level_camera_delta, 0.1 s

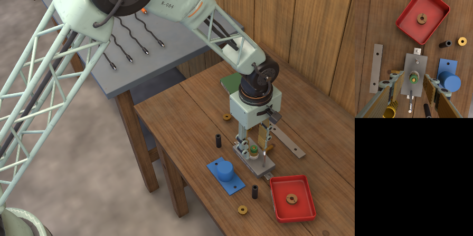R 109 1066 760, 0 100 0, -86 0 -52, 56. Camera 1140, -9 76 64, 99 12 0

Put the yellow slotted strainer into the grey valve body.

R500495500500500500500
